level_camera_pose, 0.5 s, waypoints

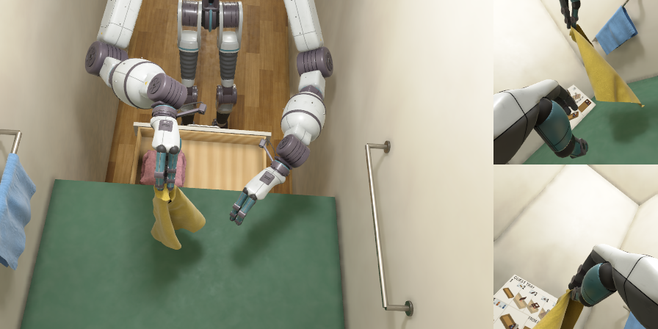R -83 1090 498, -1 63 -77, -1 -77 -63, 0, tips 17 45 154, 30 59 154, 6 65 155. L 139 1374 539, -34 82 -47, 48 58 66, 70, tips 21 -13 153, 30 -103 155, 6 -103 155. Base. Camera 2385, 10 88 46, 99 -11 0
R479773374499563423499423437000t500500500i500500500m500500500 L535844385466582453548558566070t500500500i500500500m500500500 B500500500

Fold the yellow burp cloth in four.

R479772374t507530488i498484493m501489495
